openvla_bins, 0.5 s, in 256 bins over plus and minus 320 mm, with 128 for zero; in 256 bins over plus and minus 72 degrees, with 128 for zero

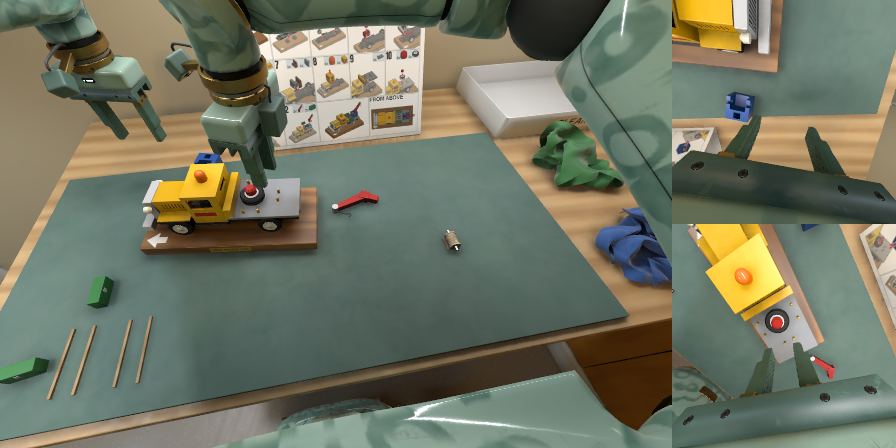R -107 -80 407, 0 57 82, 23 -80 55, 27. L -359 -167 499, 0 57 82, -100 -7 4, 62. Base. Head -10 55. Camera 435, 0 -57 -82

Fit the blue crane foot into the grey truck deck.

165 132 124 128 173 193 101 158 133 145 128 128 128 144 128 128 128 128 128
